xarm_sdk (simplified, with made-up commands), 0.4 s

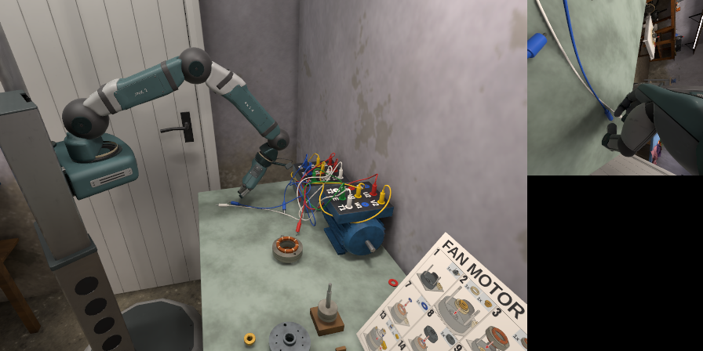R 463 -178 47, -1 58 -82, -94 -29 -20, 8, tips 18 30 106, 18 64 108, 6 43 74. Base. Camera -112 -967 657, 56 67 -49, 75 -66 -3
arm.set_servo_cartesian([463.5, -177.8, 47.2, -166.4, 32.7, -65.1])
arm.set_gripper_position(72)
arm.move_thumb(17.7, 30.2, 106.0)
arm.move_index(17.7, 63.5, 107.5)
arm.move_middle(5.8, 43.1, 74.3)
base.move(0.0, 0.0, 0.0)

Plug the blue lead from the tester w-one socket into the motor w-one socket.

arm.set_servo_cartesian([447.4, -162.0, 32.7, -182.3, 30.6, -82.3])
arm.set_gripper_position(73)
arm.move_thumb(17.7, 30.1, 106.0)
arm.move_index(17.2, 63.4, 107.4)
arm.move_middle(5.8, 43.1, 74.2)
